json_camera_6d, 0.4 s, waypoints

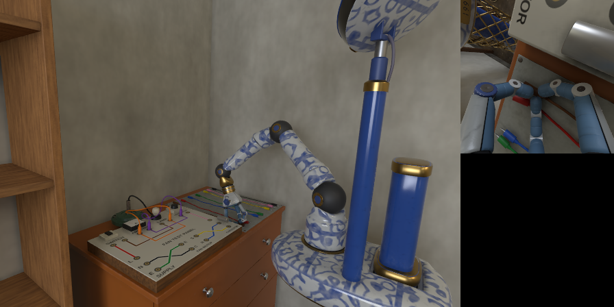R 41 321 1219, 30 95 -13, -67 31 68, 9, tips 0 -15 129, 10 4 133, -11 4 132. Base. Camera 1439, 4 -98 -18
{"arm": {"position": [0.041, 0.321, 1.219], "rotation": [-0.681, 0.111, -0.724, -0.669, 0.306, 0.677], "gripper": 0.009, "thumb": [0.000, -0.015, 0.129], "index": [0.010, 0.004, 0.133], "middle": [-0.011, 0.004, 0.132]}, "base": [0.000, 0.000, 0.000]}

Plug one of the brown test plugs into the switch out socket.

{"arm": {"position": [0.041, 0.325, 1.218], "rotation": [-0.681, 0.106, -0.724, -0.670, 0.307, 0.676], "gripper": 0.000, "thumb": [0.000, -0.013, 0.130], "index": [0.003, 0.001, 0.128], "middle": [-0.004, 0.003, 0.128]}, "base": [0.000, 0.000, 0.000]}
